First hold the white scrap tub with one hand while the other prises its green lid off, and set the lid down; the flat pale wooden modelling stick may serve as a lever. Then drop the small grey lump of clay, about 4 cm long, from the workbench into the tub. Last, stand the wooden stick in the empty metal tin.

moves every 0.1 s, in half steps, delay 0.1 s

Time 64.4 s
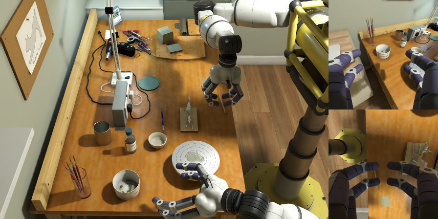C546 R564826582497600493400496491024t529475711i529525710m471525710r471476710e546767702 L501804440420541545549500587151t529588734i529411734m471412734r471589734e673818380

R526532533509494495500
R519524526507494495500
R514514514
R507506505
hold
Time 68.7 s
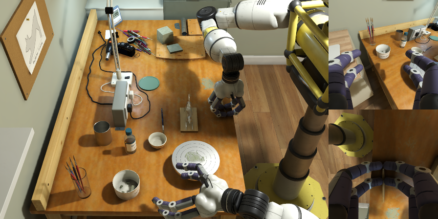C546 R572853591500600500401500485000t529487710i529512710m471514711r471486711e552780706 L501804440420541545549500587151t529588734i529411734m471412734r471589734e673818380

Rt500500499i500499499m500497499r500503499
Rt500501499i500497498m500494498r500506498
hold
Rt500501499i500497498
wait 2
R500494500
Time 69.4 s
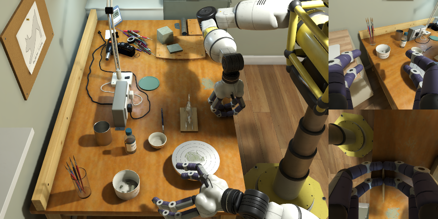C546 R572853591500600500401500485000t529488710i529510710m471514710r471487710e552780706 L501804440420541545549500587151t529588734i529411734m471412734r471589734e673818380

R500486500
R500478500
R500474500t500502499i500496498m500495497r500505497
R500464500m500494497r500506497
R500454500t500501500i500498499m500496498r500504498
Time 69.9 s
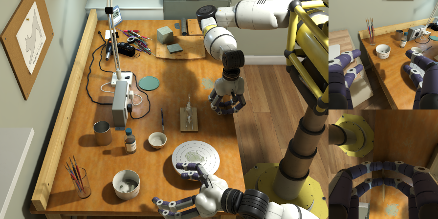C546 R572848591500600500401500485000t529488710i529510710m471513711r471487711e551778706 L501804440420541545549500587151t529588734i529411734m471412734r471589734e673818380

R496438499t500500499i500499500m500497499r500503499
R487424494498502500500t500500499
R470414488496504501500t500500499
R453414482492506501500t500501500i500499499
R434424472488508502500
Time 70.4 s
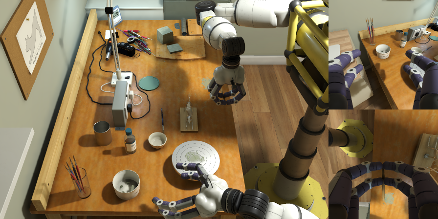C546 R568828589498600497401498487000t529487710i529510710m471513711r471487711e548770705 L501804440420541545549500587151t529588734i529411734m471412734r471589734e673818380

R421440466486510502500e497470506
R411454463484512504500e499478510
R404462462481512507500
R404468462481512507500
R402466462479512507500
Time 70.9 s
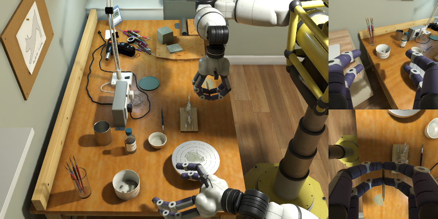C546 R545813579496598483400495497000t529487710i529510710m471513711r471487711e547762707 L501804440420541545549500587151t529588734i529411734m471412734r471589734e673818380

R404466462479512507500
R403466464479512509500
R405468464479512509500e500498500
R405470464479514509500
R403470464479514509500
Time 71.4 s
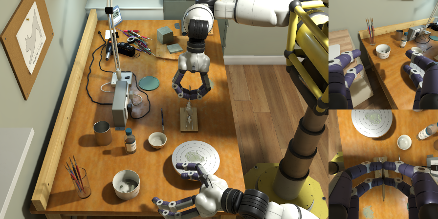C546 R519804568490594467401493509000t529487710i529510710m471513711r471487711e547762706 L501804440420541545549500587151t529588734i529411734m471412734r471589734e673818380

R401470464479514511500
R400474462479514511500
R400476462479514509500
R399478467479514509500e499510490
R401478466479514511500e499510490
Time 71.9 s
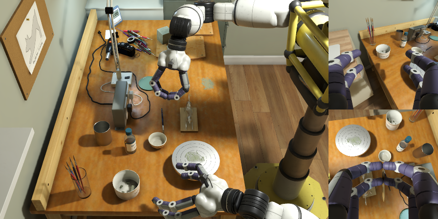C546 R492796557482587454403491522000t529487710i529510710m471513711r471487711e545764701 L501804440420541545549500587151t529588734i529411734m471412734r471589734e673818380

R401478466479514511500e498516486
R401482466479514509500e498520482
R397484467479514509500e497522478
R397486467479514511500e497520476
R397488467479516511500e496522472
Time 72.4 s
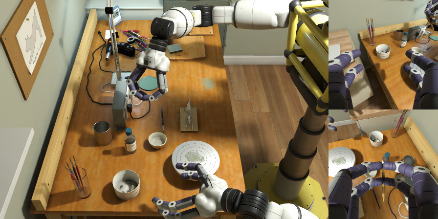C546 R465790548473577442406493534000t529487710i529510710m471513711r471487711e543766694 L501804440420541545549500587151t529588734i529411734m471412734r471589734e673818380

R397490469479516511500e496522470
R399492471479516509500e498526468
R397490471477516511500e495522464
R397490471479516511500e495518460
R395490471479516511500e494518454
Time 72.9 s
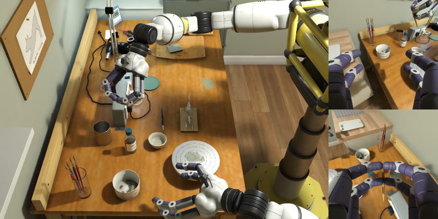C546 R437786539462564433411496546000t529487710i529510710m471513711r471487711e541770682 L501804440420541545549500587151t529588734i529411734m471412734r471589734e673818380

R393492471479516511500e495518448
R399498471481516509500e497514446
R414506471483516508500
R430518473487514508500
R451526478493510507500
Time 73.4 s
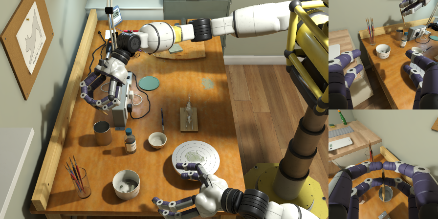C546 R411784530454551427416501554000t529487710i529510710m471513711r471487711e538771665 L501804440420541545549500587151t529588734i529411734m471412734r471589734e673818380

R467530482495508507500
R482530486
R491526489
R495514493
R498506498
